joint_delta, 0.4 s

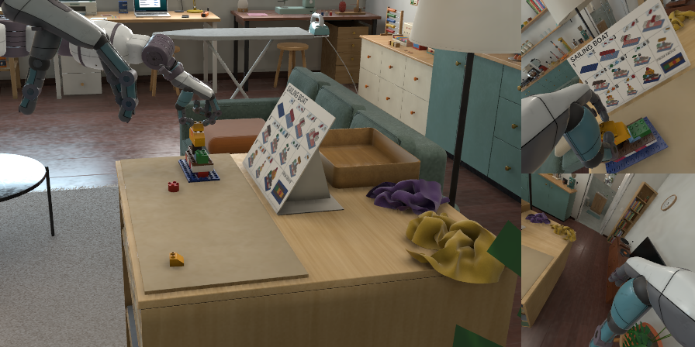R joints 107 66 -47 113 -102 101 -141, 632 -366 485, -1 0 -100, 100 0 -1, 119, tips 21 -14 152, 30 130 154, 6 130 155. L joints 94 84 -77 92 70 -54 32, 695 672 156, -2 0 -100, -95 -30 2, 13, tips 25 -34 134, 28 -79 136, 9 -56 79. Torso joints 492. Base. Camera 909 -1314 736, -1 94 -35, 100 2 2

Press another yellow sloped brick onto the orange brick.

R500499499499499500500500t500500500 L496497499497499504501487t501485493i502515493m500500500 B500500500
